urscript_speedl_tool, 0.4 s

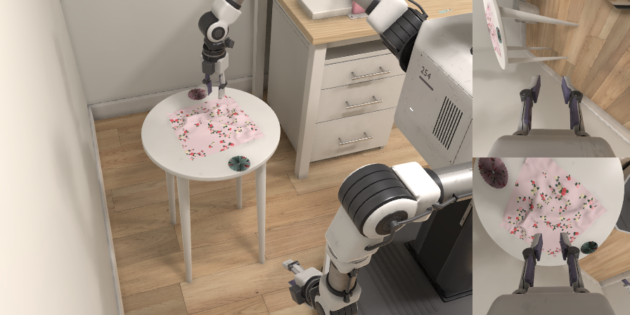R -64 907 1230, -1 100 0, 90 0 -43, 33. L 138 1041 668, -30 62 72, 32 78 -54, 40. Camera 1662, 0 70 72, 100 0 0

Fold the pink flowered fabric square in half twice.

speedl(in_tool([0.018, 0.179, 0.087, 0.01, 0.01, 0.46]), a=5) # right
rq_move(168) # right
speedl(in_tool([0.000, 0.000, 0.000, 0.00, 0.00, 0.00]), a=5) # left
rq_move(149) # left
